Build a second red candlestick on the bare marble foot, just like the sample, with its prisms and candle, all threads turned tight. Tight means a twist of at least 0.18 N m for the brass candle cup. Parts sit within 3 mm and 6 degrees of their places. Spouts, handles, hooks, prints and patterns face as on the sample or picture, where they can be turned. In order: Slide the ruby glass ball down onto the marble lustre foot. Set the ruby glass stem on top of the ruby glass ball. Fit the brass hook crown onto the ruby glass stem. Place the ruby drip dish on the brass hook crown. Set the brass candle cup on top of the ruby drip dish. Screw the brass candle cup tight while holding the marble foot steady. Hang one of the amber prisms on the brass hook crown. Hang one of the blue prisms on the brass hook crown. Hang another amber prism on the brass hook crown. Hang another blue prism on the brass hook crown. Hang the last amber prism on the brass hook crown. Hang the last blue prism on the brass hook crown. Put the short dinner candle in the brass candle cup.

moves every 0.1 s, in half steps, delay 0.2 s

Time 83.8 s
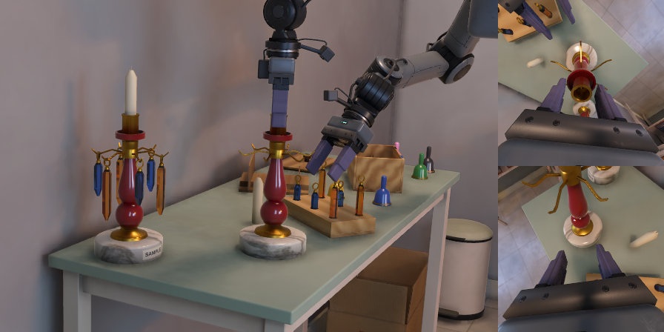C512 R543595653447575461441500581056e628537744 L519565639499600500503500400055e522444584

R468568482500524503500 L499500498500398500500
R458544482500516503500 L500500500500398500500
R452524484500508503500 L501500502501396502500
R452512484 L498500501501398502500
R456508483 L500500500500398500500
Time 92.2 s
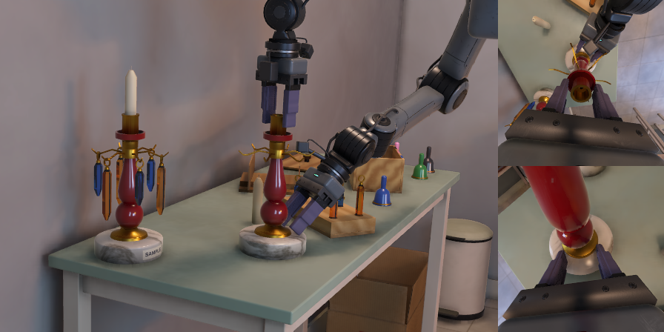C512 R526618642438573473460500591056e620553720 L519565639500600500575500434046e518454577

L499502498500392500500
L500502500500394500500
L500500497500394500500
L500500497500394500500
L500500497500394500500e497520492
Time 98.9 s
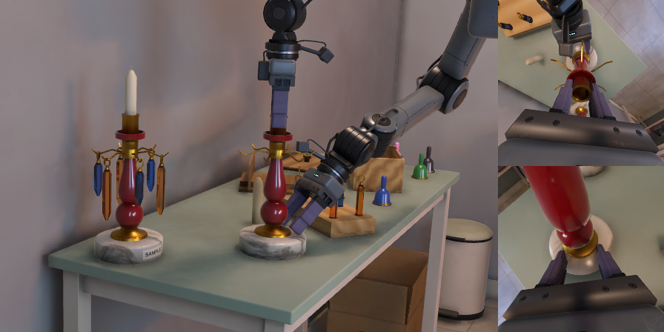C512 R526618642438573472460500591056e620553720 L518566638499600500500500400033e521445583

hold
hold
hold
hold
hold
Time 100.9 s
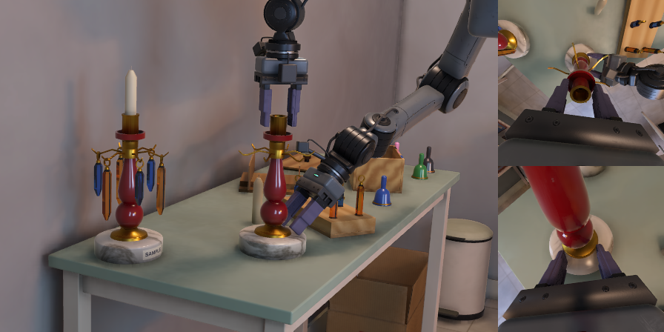C512 R526618642438573472460500591056e620553720 L519565639500600500592500538046e516460574

L500500497500394500500
L499500498500394500500e497522492
L500502500500394500500
L500500500500394500500e501498504
L499500498500394500500
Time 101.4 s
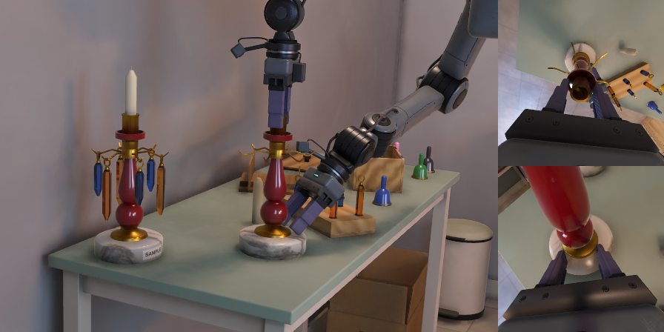C512 R526618642438573472460500591056e620553720 L519565639500600500516500599046e514467571

L500500500500392500500e500502500
L502502499500392500500e501496504
L500498500500394500500
L500500497500394500500e500500500
L500502497500394500500e501490502
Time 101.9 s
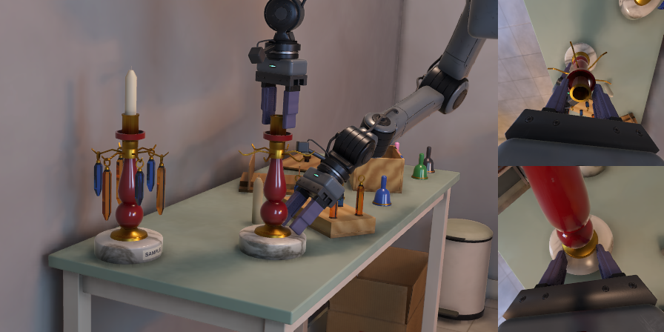C512 R526618641438573472460500591056e620553720 L519565639500600500424500565046e514467572

L500500500500394500500
L502500499500394500500e500498500
L500500497500394500500e501494502
L499500498500398500500
L500502500500416500500
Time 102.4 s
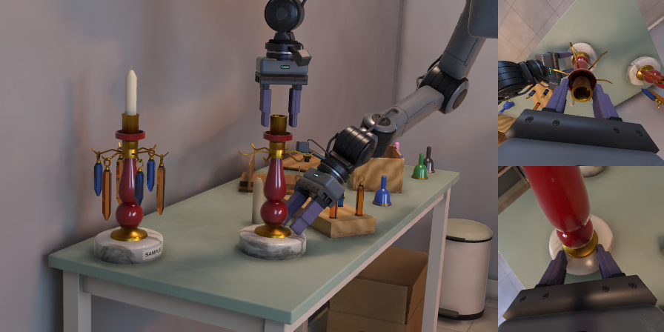C512 R526618641438573472460500591056e620553720 L519566639500600500405500470046e514467572

L500500500500440500500
L499500498500468500500
L500500497500490500500
hold
L500500500500500500500
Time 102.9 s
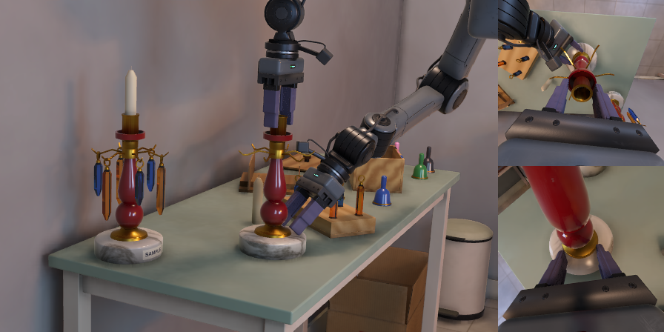C512 R526618641438573472460500591056e620553720 L519566639500600500444500417046e514470571

L499500498500500500484
hold
hold
hold
hold
hold
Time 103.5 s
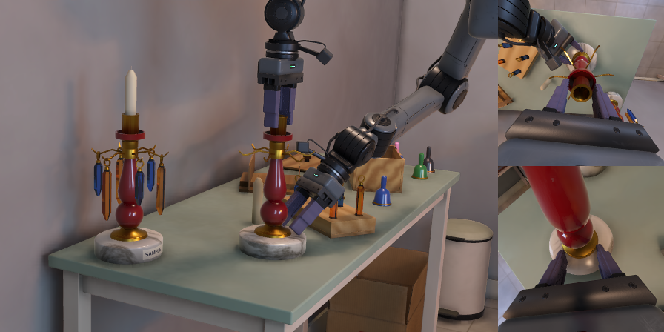C512 R526618641438573472460500591056e620553720 L519565639500600500445500417037e514470571

L501500502500504500495
L501500502500522500500e501488504
L501500502500548500500
L500500500500576500500
L502500499500596500500
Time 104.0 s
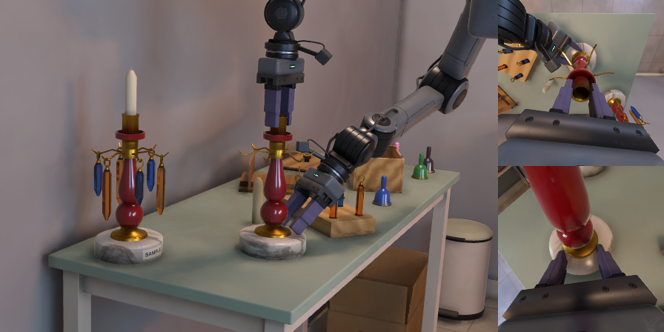C512 R526618641438573472460500591056e620553720 L518565639500600500435500424033e514469571

L500500500500606500500e503476508
L500500500500608500500
L500500500500608500500e507470515
L500500500498608501500
L500500500498606501500
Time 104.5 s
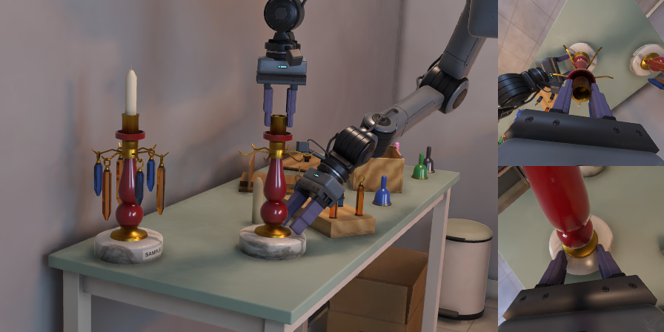C512 R526618641438573472460500591056e620553720 L519566639500600500400500507033e515464572

L500500500500606500500
L500500500500608500500e507474512
L500500500500608500500
L500500500500608500500
L498500501500606500500e510472515
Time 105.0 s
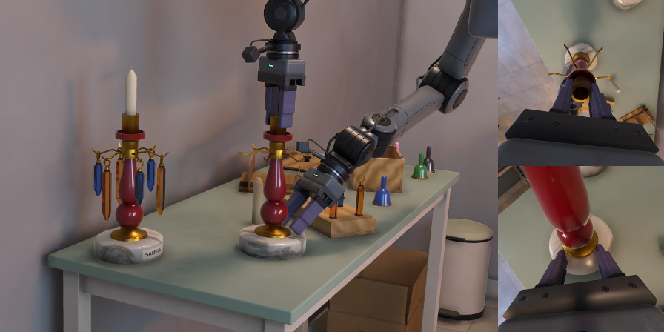C512 R526618641438573472460500591056e620553720 L519566638500600500454500589033e516457576

L498500501500606500500
L498500501500608500500
L498500501500608500500e505490506
L498500501500608500500
L498500501500608500500e500502500
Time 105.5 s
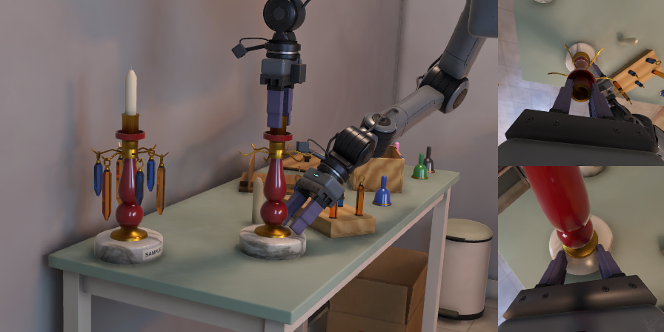C512 R526618641438573472460500591056e620552720 L519566638500600500552500585033e519450579

L501500502500604500500
L500500500500592500500e499502498
L500500500500578500500e498506497
L500500500500572500500
L500500500500572500500e500500500
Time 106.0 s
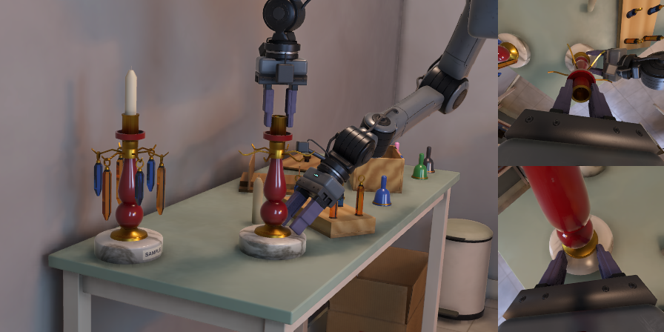C512 R525618641438573472460500591056e620553720 L519566639500600500600500507032e519450580

L500500500500572500500e498504497
L500500500500574500500
L499500498500574500500e500498500
L499500498500574500500e498504497
L499500498500574500500
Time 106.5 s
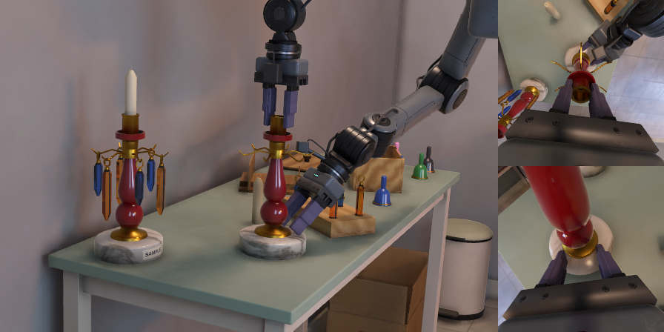C512 R525618641438573472460500591056e620553720 L519566639500600500586500449033e519449580

L499500498500570500500
L499500498500562500500
L500500500500554500500
L500500500500538500500
L500500500500524500500
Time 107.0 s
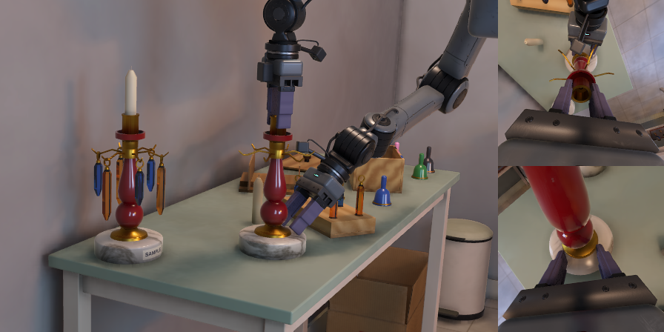C512 R525618641438573472460500591056e620553720 L519566638500600500533500405033e520448581

L498500501500512500500
hold
hold
L498500501500500500514
hold
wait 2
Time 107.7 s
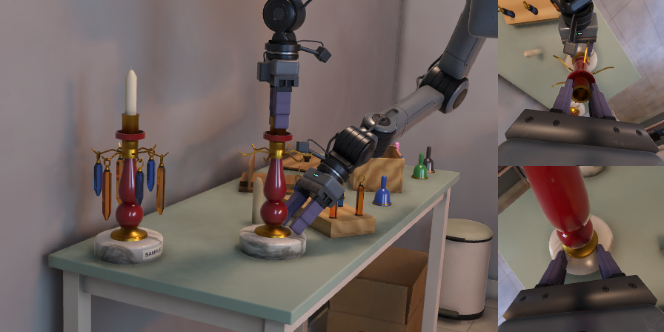C512 R525618641438573472460500591056e620553720 L519566638500600500517500401032e521447582

hold
hold
L500500497498496501500
L500500497500478500500
L502500499500454500500
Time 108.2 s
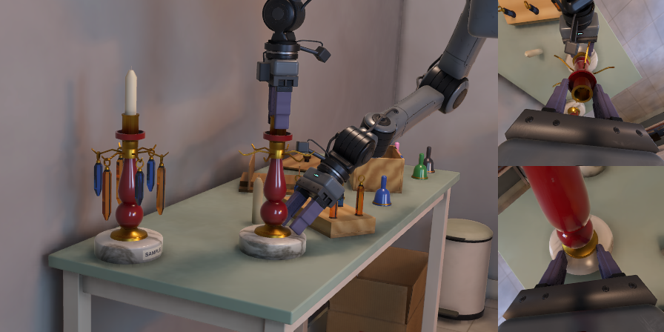C512 R525618641438573472460500591056e620553720 L518566639500600500517500402046e521447582

L502500499500428500500
L499502498500408500500
L499502498500398500500
L502500499500396500500e492522486
L500500500501396502500
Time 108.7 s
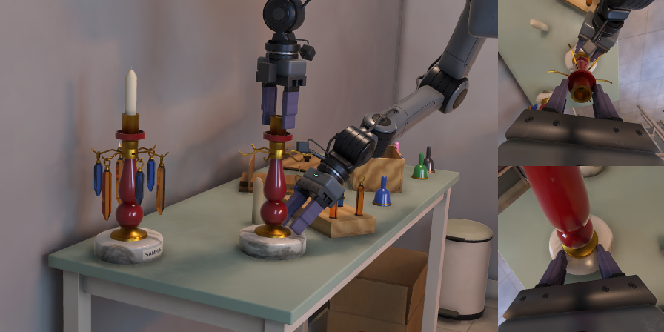C512 R525618641438573472460500591056e620553720 L519566639500600500571500430046e519451579

L499500498500396500500
L499500498500396500500
L500500500500398500500
L502500499500398500500e495522494
L500500497500396500500
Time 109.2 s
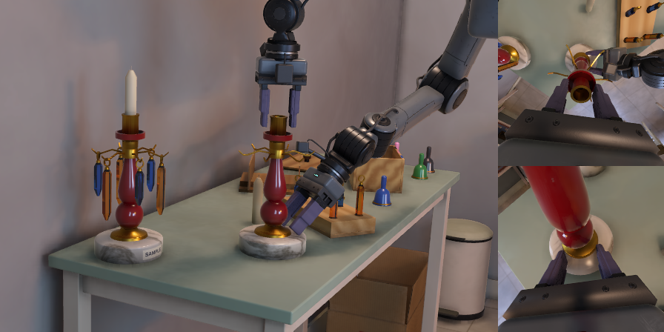C512 R525618641438573472460500591056e620553720 L519566639500600500598500521046e516458575

L502502499500396500500
L500500500500398500500
L499500498500398500500e498520497
L499500498500396500500
L502500499500396500500
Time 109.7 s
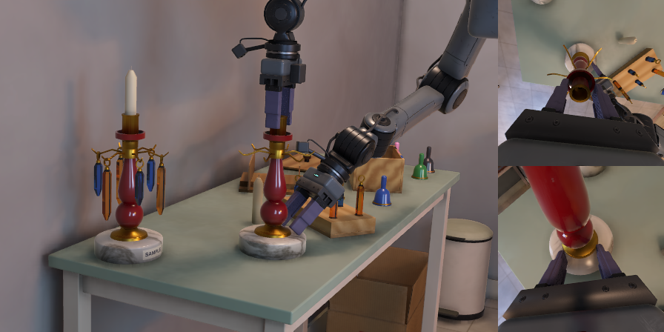C512 R525618641438573472460500591056e620553720 L519566639500600500536500593046e515465572

L502500499500398500500e500498500
L499502498500398500500e502490506
L499500498500396500500
L502500499500396500500e501500504
L500500500500396500500
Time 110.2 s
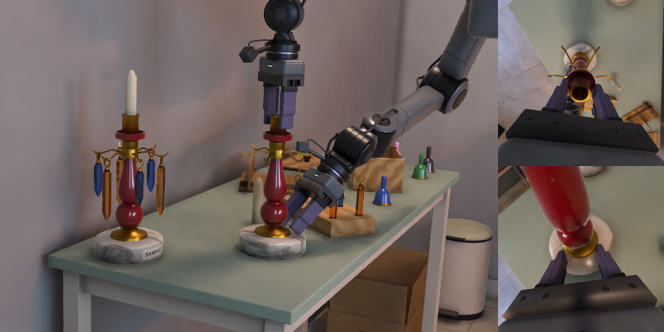C512 R525618641438573472460500591056e620553720 L518566639500600500442500582046e514467572

L500500500500396500500e499506498
L500502497500396500500e500496500
L499500498500398500500e500498500
L500500500500398500500e500496500
L502500499500396500500e500496500
